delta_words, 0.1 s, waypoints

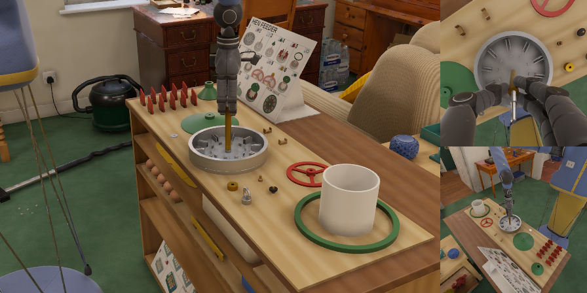R 19 545 1305, 0 100 0, -9 0 -100, 3, tips 0 -18 176, 15 8 178, -15 7 176. Base. Camera 706, 0 46 89, 100 1 0

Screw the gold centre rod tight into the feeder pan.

R right 0 cw 24 close 3t500518492i500486494m500489495 B500501500
